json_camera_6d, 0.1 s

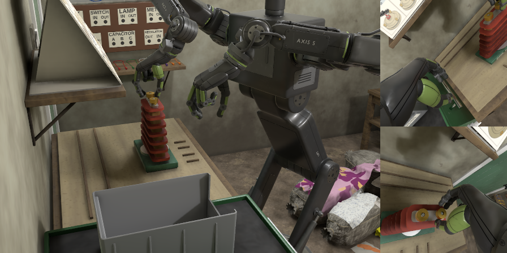R -123 -103 1279, 0 91 40, -97 -10 22, 31, tips 15 24 125, 24 70 126, 7 70 125, -10 40 62, -22 40 56. L 48 -35 1032, 1 92 40, 100 -3 3, 35, tips 15 -22 125, 24 -72 125, 6 -72 125, -10 -40 66, -21 -39 60. Base. Camera 630, -1 -92 -40
{"right": {"position": [-0.123, -0.103, 1.279], "rotation": [-0.239, 0.393, -0.888, -0.971, -0.097, 0.218], "gripper": 0.031, "thumb": [0.015, 0.024, 0.125], "index": [0.024, 0.070, 0.126], "middle": [0.007, 0.070, 0.125], "ring": [-0.010, 0.040, 0.062], "little": [-0.022, 0.040, 0.056]}, "left": {"position": [0.048, -0.035, 1.032], "rotation": [-0.037, -0.399, 0.916, 0.999, -0.027, 0.029], "gripper": 0.035, "thumb": [0.015, -0.022, 0.125], "index": [0.024, -0.072, 0.125], "middle": [0.006, -0.072, 0.125], "ring": [-0.010, -0.040, 0.066], "little": [-0.021, -0.039, 0.060]}, "base": [0.000, 0.000, 0.000]}

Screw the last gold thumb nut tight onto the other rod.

{"right": {"position": [-0.123, -0.104, 1.281], "rotation": [0.202, 0.398, -0.895, -0.979, 0.084, -0.184], "gripper": 0.031, "thumb": [0.015, 0.024, 0.125], "index": [0.024, 0.069, 0.126], "middle": [0.007, 0.070, 0.125], "ring": [-0.010, 0.040, 0.064], "little": [-0.022, 0.040, 0.058]}, "left": {"position": [0.048, -0.035, 1.032], "rotation": [-0.037, -0.399, 0.916, 0.999, -0.027, 0.029], "gripper": 0.035, "thumb": [0.015, -0.022, 0.125], "index": [0.024, -0.071, 0.125], "middle": [0.006, -0.072, 0.125], "ring": [-0.010, -0.041, 0.065], "little": [-0.022, -0.040, 0.059]}, "base": [0.000, 0.000, 0.000]}
